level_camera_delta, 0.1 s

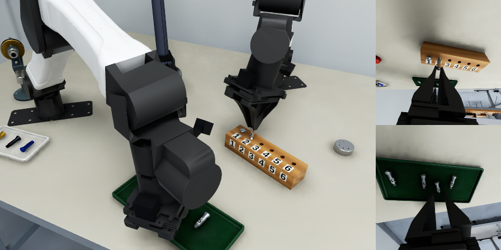R -14 439 341, 6 100 -2, 93 -7 -37, 24. L 138 403 527, -26 94 -23, 66 0 -75, 11. Camera 477, 0 61 79, 100 -1 0

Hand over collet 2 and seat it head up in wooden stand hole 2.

R500500500500500500500 L500504500500500500490
